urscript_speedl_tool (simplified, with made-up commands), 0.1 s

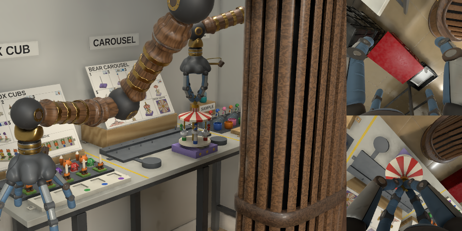R 96 442 1995, 1 100 0, -71 1 -70, 18, tips 0 -19 179, 10 -1 179, 0 19 179, -11 -1 179. L -372 586 1178, 0 100 0, 76 0 65, 195, tips 0 110 179, 110 0 179, 0 -110 179, -110 0 179. Base. Camera 1487, 0 25 97, 100 0 0

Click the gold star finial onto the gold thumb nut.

right: speedl(in_tool([0.000, 0.000, 0.000, 0.00, 0.00, 0.00]), a=5)
right: rq_move(230)
right: set_thumb([0.000, 0.000, 0.000])
right: set_index([0.010, 0.000, 0.001])
right: set_middle([0.000, 0.000, 0.000])
right: set_ring([-0.011, 0.000, 0.002])
left: speedl(in_tool([0.000, 0.000, 0.000, 0.00, 0.00, 0.00]), a=5)
left: rq_move(0)
left: set_thumb([0.000, 0.000, 0.000])
left: set_index([0.000, 0.000, 0.000])
left: set_middle([0.000, 0.000, 0.000])
left: set_ring([0.000, 0.000, 0.000])
set_base([0.000, 0.000, 0.00])
